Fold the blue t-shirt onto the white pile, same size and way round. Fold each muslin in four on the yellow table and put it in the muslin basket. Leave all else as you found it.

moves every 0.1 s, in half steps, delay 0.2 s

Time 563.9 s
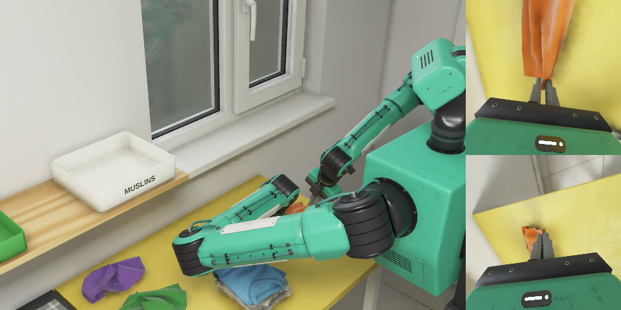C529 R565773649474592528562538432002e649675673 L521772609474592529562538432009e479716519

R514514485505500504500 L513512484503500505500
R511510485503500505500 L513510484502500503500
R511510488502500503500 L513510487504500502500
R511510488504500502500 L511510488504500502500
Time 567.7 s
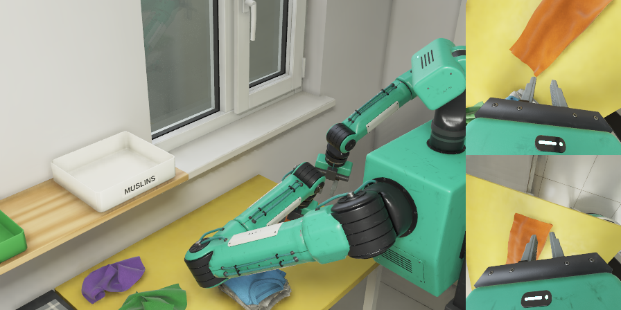C529 R574757646488599511595514473026e657661672 L539758598479595522595525482030e486726522

R491494518498486494500 L508496504503486493500
R492496513499490496500 L507498503502488496500
R496498505499494498500 L506498501
R498498501
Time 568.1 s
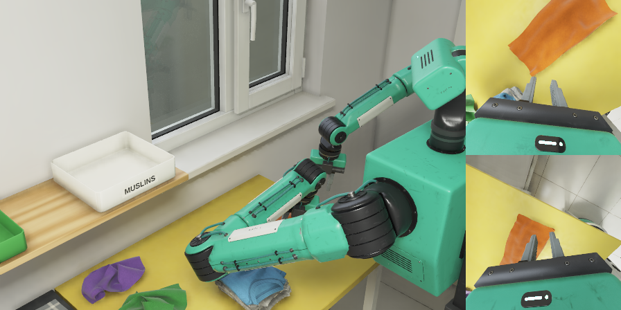C529 R572756651493600507599508485026e655659672 L541758600481596521598520495030e486724525

L501498497500500500500
hold
R501498497
hold
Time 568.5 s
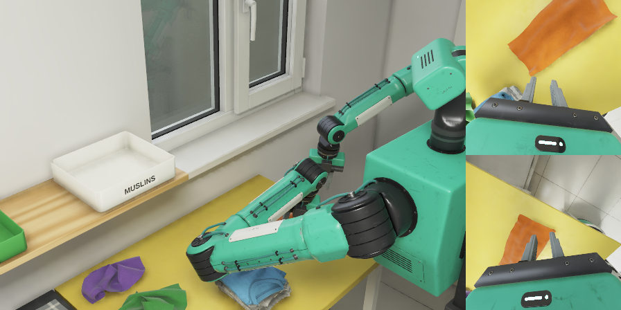C529 R572756651494600506599507487026e655659672 L541758600481596520598520497030e487725525

R496498498499498498526 L501498502500498500522
R489498498499494498500 L503498505501496497500
R479498498496490498500e474498498 L504500509502492496500
R474500498494488499500 L505502511502488496500
R469500497493486497500 L506502515502486496500
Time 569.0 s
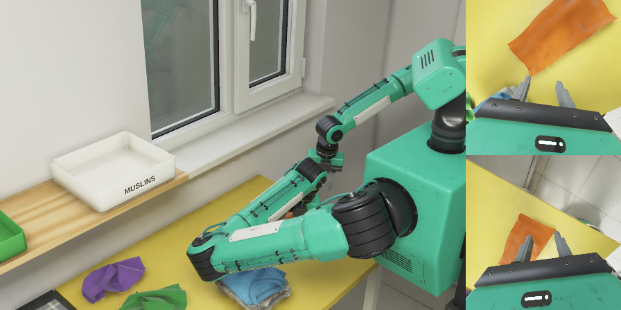C529 R570756651494600505599506489052e653660672 L541757601482596520598519499052e487725526

R466500497492484496500 L507502517501486494500
R462500494492482496500 L508504519503484493500
R459500494492480498500 L508508519503482493500
R460504491491478497500 L509508520503480493500
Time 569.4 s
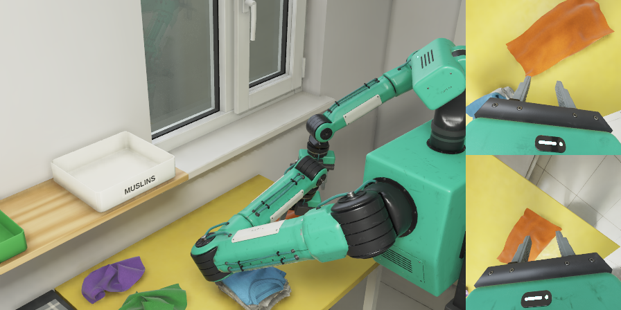C529 R564757651496600499600504499052e647660671 L542758604483597519598516508052e490727528

R459504489489476495500 L509508520503478493500
R456504489489476495500 L509512520503478491500
R458506488489476495500e448518487 L509514520503478491500
R461508486488474496500 L506514520504478492500e516514509
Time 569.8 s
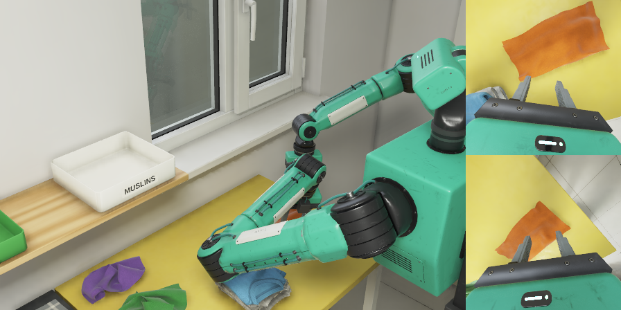C529 R554758650500600491599501516052e638664670 L544760609485597518597510524052e494730531

R461508483488474496500 L508514519504478492500
R465510481491474497500 L508514519503476493500
R468516478496472498500 L508516519501476494500
R469522475497472499500 L508518522501478497500
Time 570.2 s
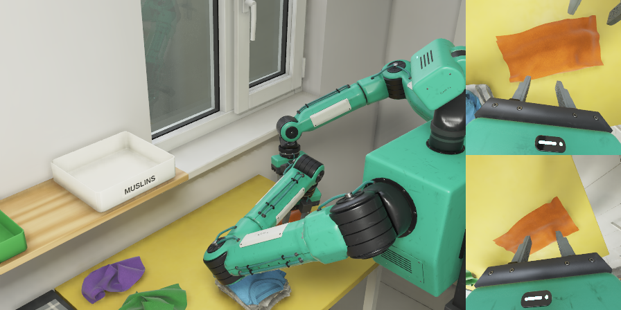C529 R545759647506598483594500535052e627669668 L546764614489598518592503540052e498734533

R467530474500474500500 L506520520502476499500
R471536476501474502500 L507522517503476501500
R474538477501474502500e458528478 L505522514501478502500
R480538482500478500500e464526479 L504524509500482500500
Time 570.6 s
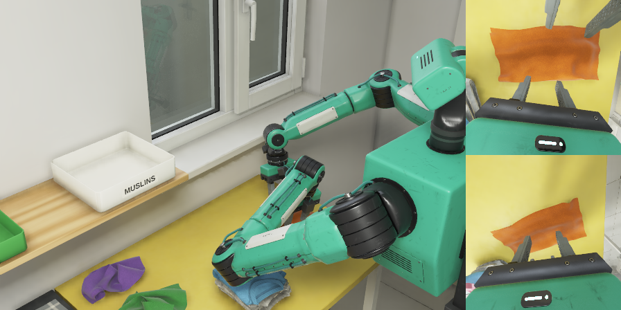C529 R538765643511598482585500553052e617675664 L547768619488598516583500556052e503738536

R487536487500480500500e470526482 L503524505500484500500
R492534491501486502500 L501524502501488502500
R498530494501494502500 L502524499
R501528497 L502524499
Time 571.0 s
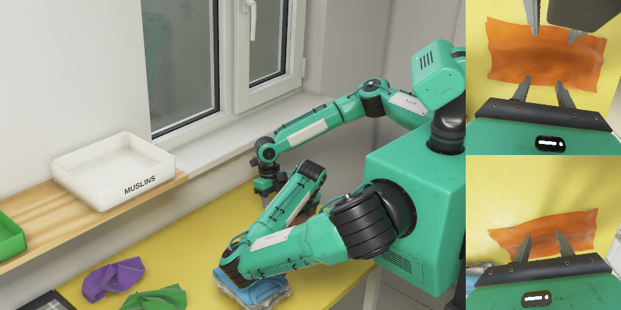C529 R533774639514598484574500568052e609680660 L548774621486598514573501568052e507741537

R501522497 L501518497
R502514496 L501512497
R501504497
L502500499
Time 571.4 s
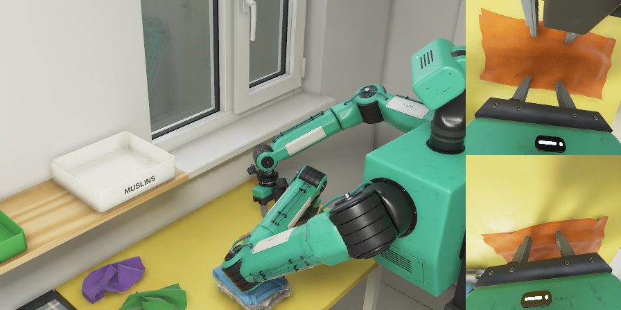C529 R533780638514598485572500570052e608685658 L548779621485598514572501570052e508742536

hold
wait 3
R503498501
hold
hold
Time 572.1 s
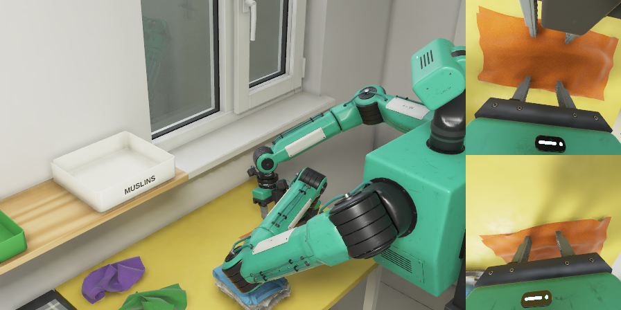C529 R533781638514598485572500570052e607685658 L548780621485598515572501570052e509743536

hold
R500500500 L499502498
R500504500 L498504501
R499504498 L500504500
R499504498 L502504499
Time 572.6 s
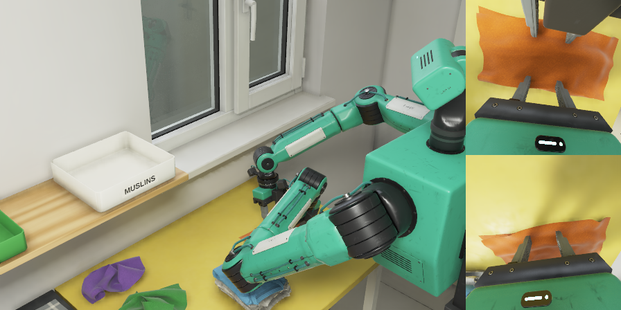C529 R533781639514598485572500570052e608685658 L548780621485598515572501570052e508743536

hold
R502500499
hold
hold
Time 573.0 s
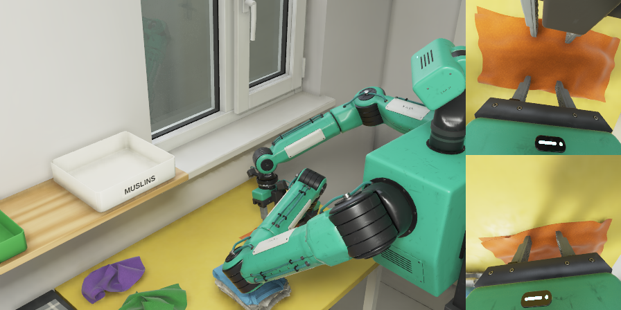C529 R532782639514598485572500570052e607686658 L548781622485598515572501570052e509743536

R502502499
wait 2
R502502499500500500497 L499502498501500497497
hold
R501502497500500500497 L502500499500500500497
L502500499
R502502499500500500497 L502500499500500500497
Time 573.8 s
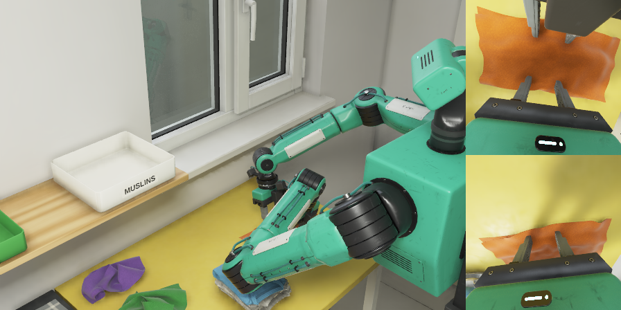C529 R532782639514598485572500570049e607686658 L548781622486598515572500570049e508743535

hold
R503502498500500500497 L501500497500500500497
hold
R502502499500500500497 L502500499500500500497
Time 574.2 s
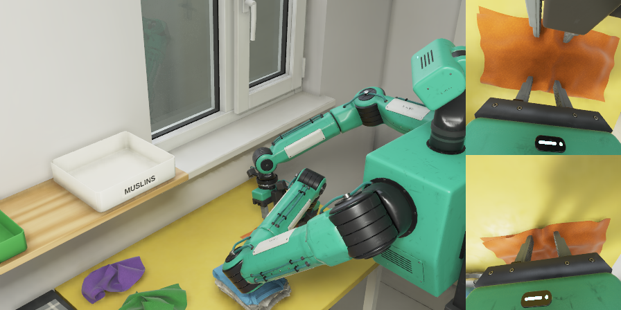C529 R532782639514598485572500570043e607686658 L548781622485598514572501570044e509743536

hold
R501502497500500500497 L502500499500500500497
hold
R502502499500500500497 L500500500500500500497
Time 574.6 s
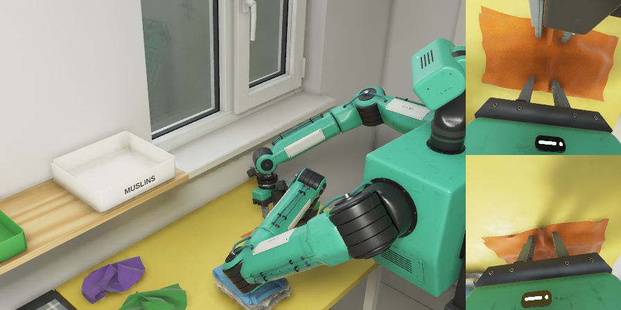C529 R532782639514598485572500569037e607686658 L548781622485598514572501570038e509743536

hold
R503502498500500500497 L499500498502500499497
hold
R501502497500500500497 L502500499500500500497
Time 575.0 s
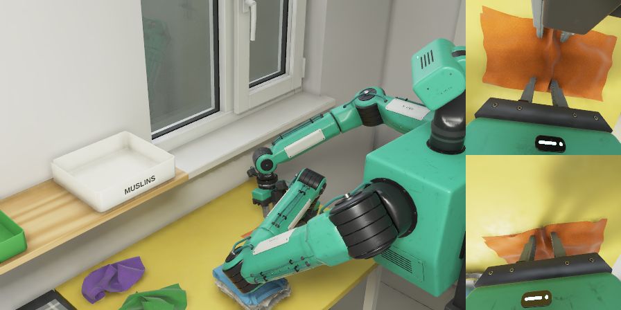C529 R532782639514598485572500569032e607686658 L548781622485598514572501570032e509743536

hold
R502502499500500500497 L502500499500500500497
hold
R503502498500500500497 L499500498500500500497
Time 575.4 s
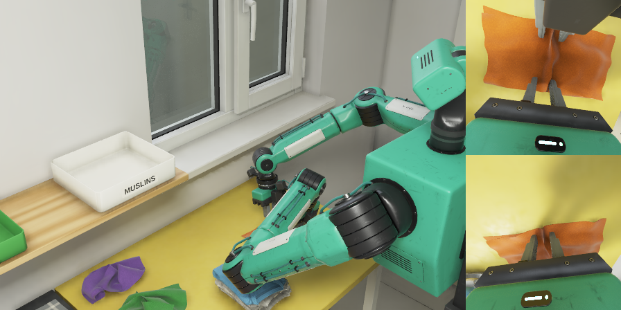C529 R532782639514598485572500569026e607686658 L548781622486598515572500570026e509743535

hold
R502502499500500500497 L500500500500500500497
hold
R501502497500500500497 L502500499500500500497
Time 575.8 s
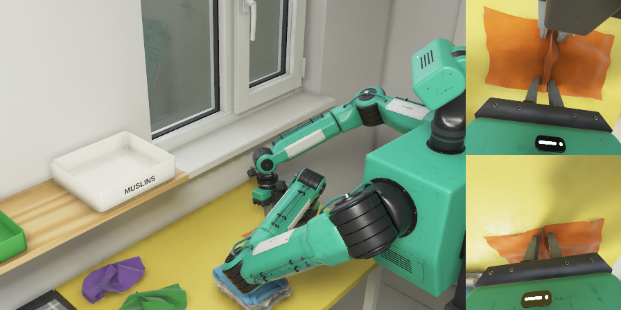C529 R532782639514598485572500569020e607686658 L548781622486598514572500570020e509743535

hold
R501502497500500500497 L502500499501500502497
hold
R503502498500500500497 L501500497500500500497
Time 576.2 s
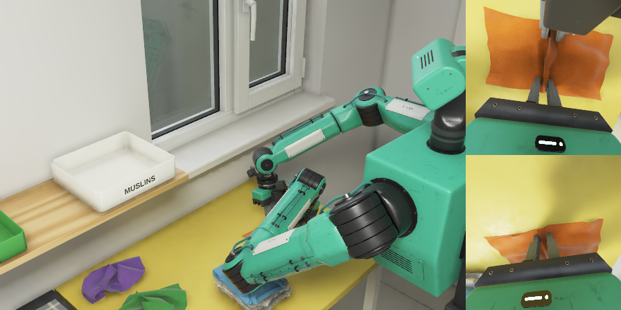C529 R532782639514598485572500569015e607686658 L548781622486598514572500570015e509743536

hold
R502502499500500500497 L500500500500500500497
hold
R501502497500500500497
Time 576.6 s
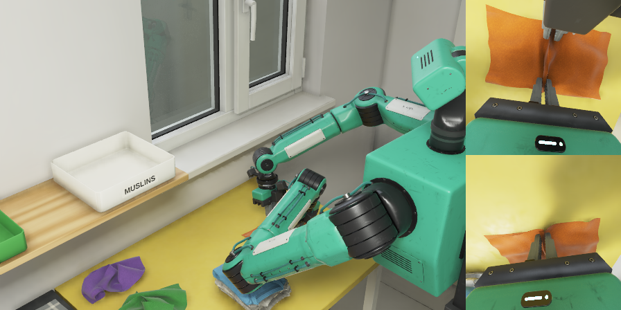C529 R532782639514598485572501569009e607686658 L548781622485598515572500570008e509743535

L501500497
hold
R502502499500498500508
hold
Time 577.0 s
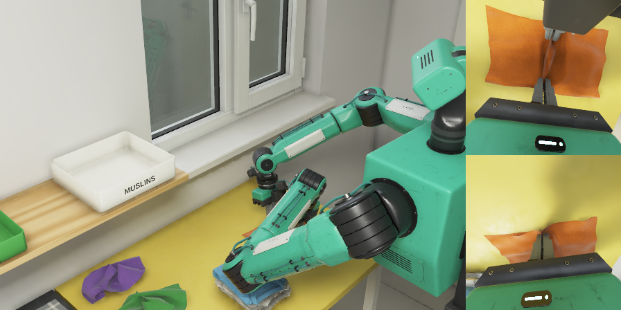C529 R532782639514598485572501569002e607686658 L548781622485598515572501570003e509743535

hold
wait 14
R502502499500500500490
hold
hold
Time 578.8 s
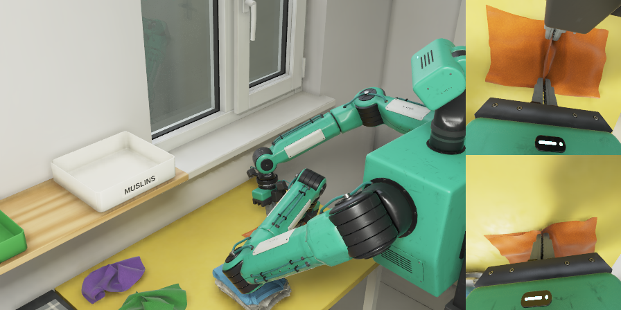C529 R532782639514598485571501570002e607687658 L548781622485598515572500570003e509743535

hold
hold
R501496497e492494496 L500494500
R501488497 L500486500
R501478497 L502476499
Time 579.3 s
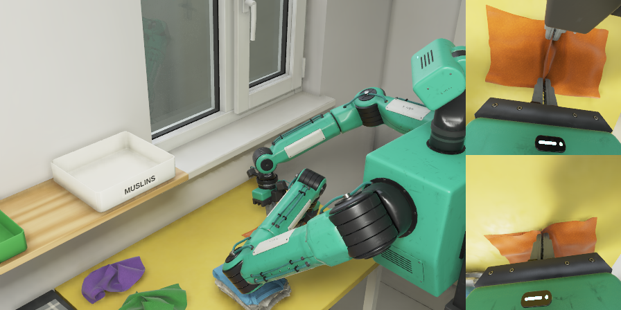C529 R532782639514598484572501570002e607687658 L548781622485598515572501570003e509743535

R503470498 L503470498
R502464499 L502466499e489486512
R502462499 L500464500
R502462499 L499464498
